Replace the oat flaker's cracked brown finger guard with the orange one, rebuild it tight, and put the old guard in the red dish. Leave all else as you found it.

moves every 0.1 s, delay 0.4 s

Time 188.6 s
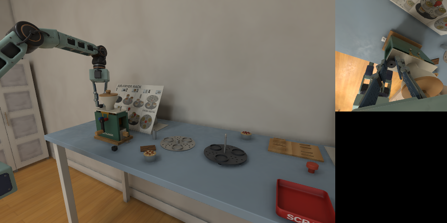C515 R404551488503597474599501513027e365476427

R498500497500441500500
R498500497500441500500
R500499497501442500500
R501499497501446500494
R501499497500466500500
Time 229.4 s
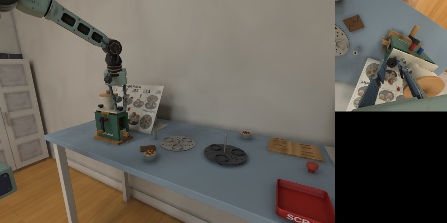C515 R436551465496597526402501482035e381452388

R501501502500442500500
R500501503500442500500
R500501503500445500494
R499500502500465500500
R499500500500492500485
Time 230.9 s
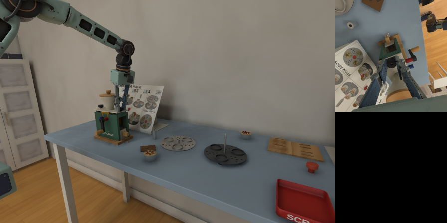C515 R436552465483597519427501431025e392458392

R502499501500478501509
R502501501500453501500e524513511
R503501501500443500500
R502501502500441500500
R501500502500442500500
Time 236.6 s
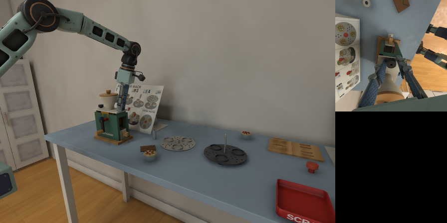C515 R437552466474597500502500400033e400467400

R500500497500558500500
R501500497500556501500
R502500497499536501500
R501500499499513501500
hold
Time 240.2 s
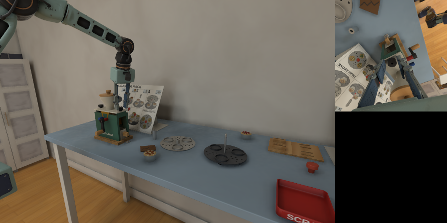C515 R438548464481596518431500427035e391457391

R511504490507531499506
R510506490507531499500
R510508490506530498503
R510510491506530498500
R511512491507530499504
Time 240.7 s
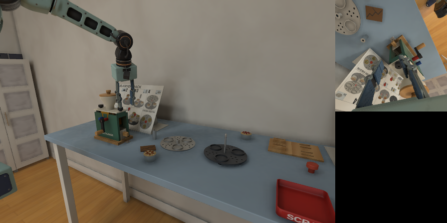C515 R446545458492594533413510451050e387453383

R511515491507531499500
R510517492506530498503
R510519493506530498500
R511521492506530498503
R511524491507530499500
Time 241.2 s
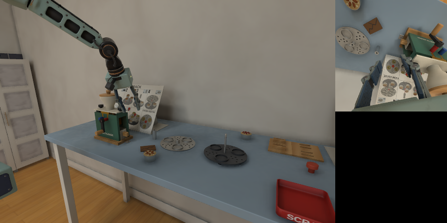C515 R452551452517589543401514509058e378448376

R511527492507530499504
R512530492506531499500
R512532492506531498503
R512533492506530498500
R512533491506529498500
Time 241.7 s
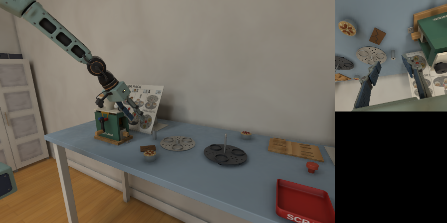C515 R458562448542583537423512563067e374448380

R511531493506526498500
R507524494504520498503
R504516496502513499500
R502509498501507500500
R501504499
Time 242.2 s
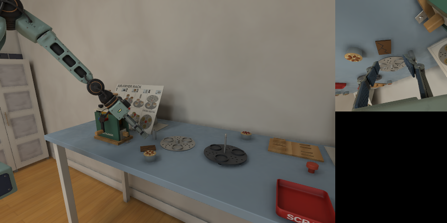C515 R464579444560578518468503595072e368459407

hold
hold
hold
R503503499500499500497
R505507498
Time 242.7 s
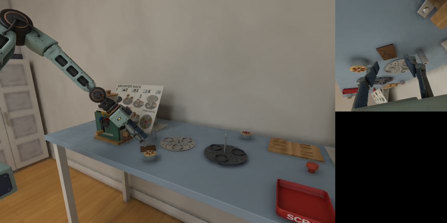C515 R466586442563577509486500599075e363469420

R507511498500498500493
R508514498500498499489
R506513498
R501510499e513501498
R499504500
hold
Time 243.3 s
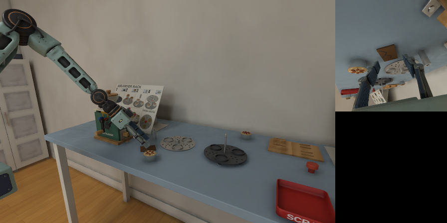C515 R468588442563577510484500599067e368469420

hold
R500500500500500501479
hold
R501500500500500500500
R500500500
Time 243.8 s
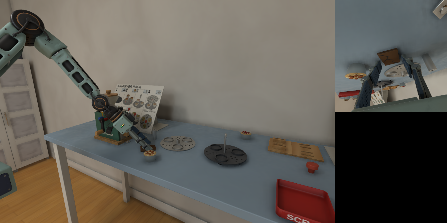C515 R469593441564576511483500599061e373470419

hold
hold
hold
hold
R500494500
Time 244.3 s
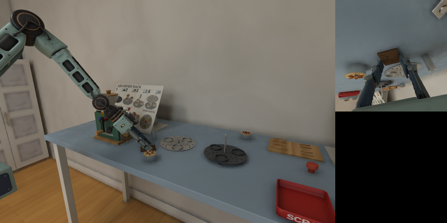C515 R470593441563577511483500599049e374470419

R501487500
R502477497
R507471493
R517471482500501500500
R527476472500502500500
R533479467500502500500
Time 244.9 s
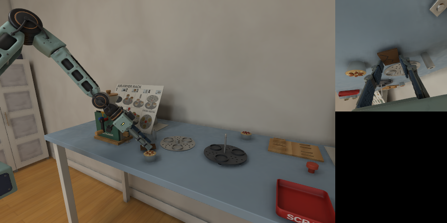C515 R470590441563577511483500599049e372469419

R535479465500502500500
R533480465500502499500
R533481465500503499500
R534481465
R534481465500502500500
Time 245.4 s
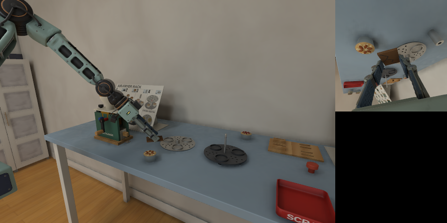C515 R481576430563577510485500599049e375462409

R533481465500502500500
R533482465500502500500
R531484467500502499500
R528485471500502499500
R520488479
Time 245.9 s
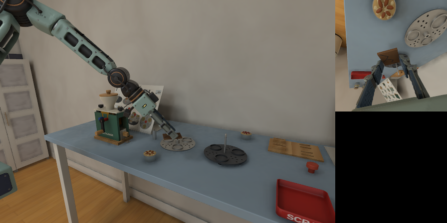C515 R499566412564577507489500599049e386458397

R512493487500501500500
R505497495
hold
R500500500
hold
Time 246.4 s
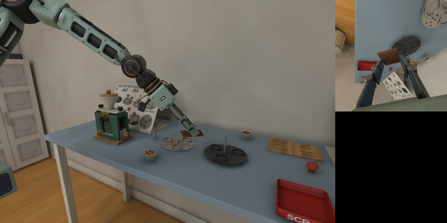C515 R515557396564577505492500600049e395458389

hold
B504495500
B511487500
B517479500
B520474500
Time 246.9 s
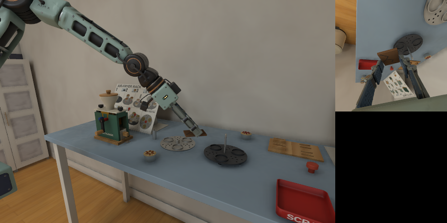C515 R517556394564577504493500600049e396459388

B520473500
B518477499
B512485499
hold
hold
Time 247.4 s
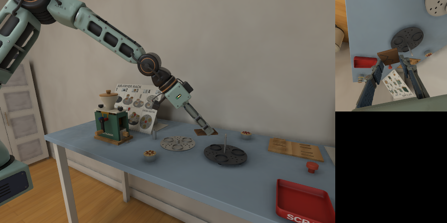C515 R529556397564576504493500600049e406459390

hold
hold
hold
hold
R504502496
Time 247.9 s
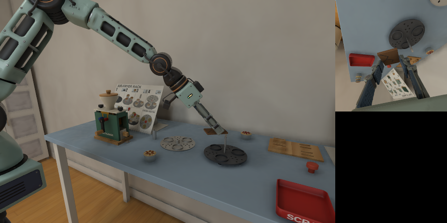C515 R535556398564576504493500600049e415459392

R509505490
R517509482500501500500
R525512474500502500500
R531516468500502500500
R533517466501502499500
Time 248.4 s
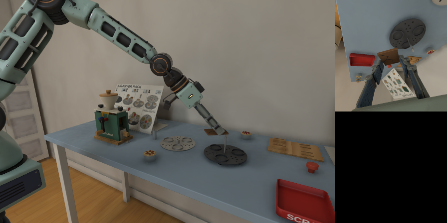C515 R537557396564577504493500600049e415459391

R533516466501502499500
R533516465500502499500
R533517464500502500500
R533517464500502499500
R534517464500502499500
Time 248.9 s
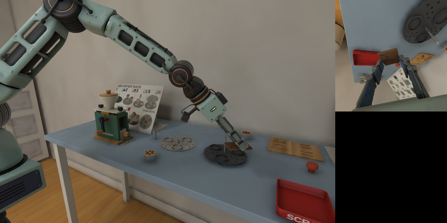C515 R552565381564577502497500600049e430466385

R534517465500502499500
R531516468500502499500
R527514472500502499500
R519509480
R512505487
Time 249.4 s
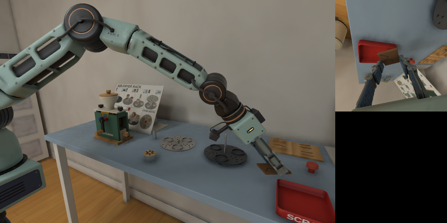C515 R571574362564577499501500600049e446481374

R506501494
hold
hold
hold
hold
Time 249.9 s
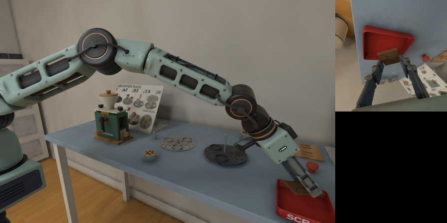C515 R582580351564577498503500600049e456496367

hold
R499505499500501500500
R499511497
R499516497
R500517497
R499516499
R500513500
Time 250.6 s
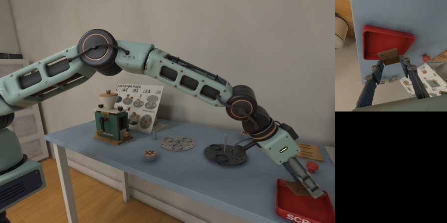C515 R582580351564577498504500600049e456497367

R500510500
R500510499
hold
R500501500
hold
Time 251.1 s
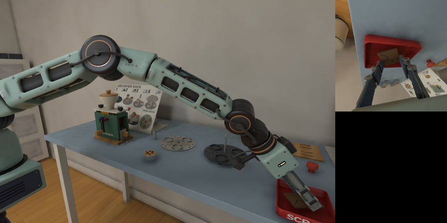C515 R582589350564576498504500600049e458500365

R500500501
hold
hold
R500500500500500500511
hold
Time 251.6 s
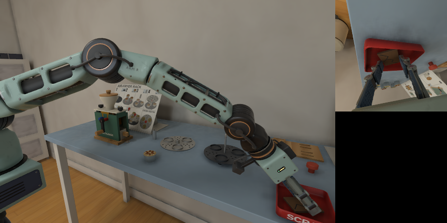C515 R582591349564577498504500600049e458502365

hold
hold
R499497500
R498492500
R496484501
R494476501
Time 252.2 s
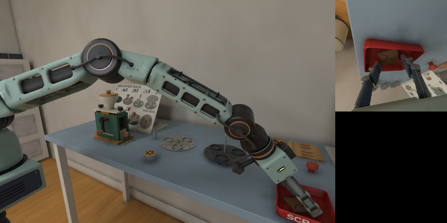C515 R582592350564576498504500600060e458502365

R490467500500500501509
R485462500
R482457501499500500516e481466510
R480456502
R480457502500500501512
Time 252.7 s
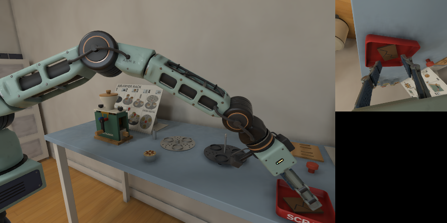C515 R581585350565576498504500600060e456496366

R482461501
R486470500500500501505
R490481501
R495490500
R499496500
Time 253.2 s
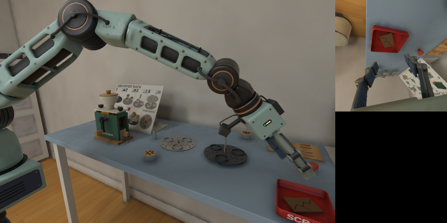C515 R571562350564576497504500600085e445479369

R500499500
hold
hold
hold
hold
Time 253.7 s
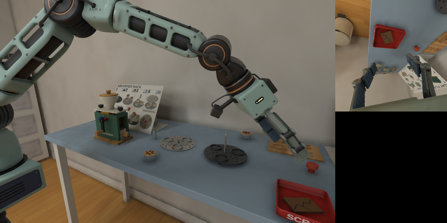C515 R566552350564577497504500600089e440472370

hold
hold
hold
hold
hold
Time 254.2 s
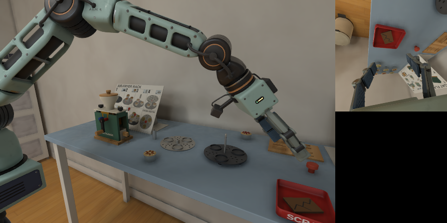C515 R566552350564577497504500600089e440472370

hold
hold
hold
hold
hold
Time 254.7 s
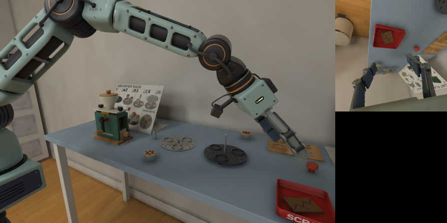C515 R566552350564577497504500600089e440472370

done
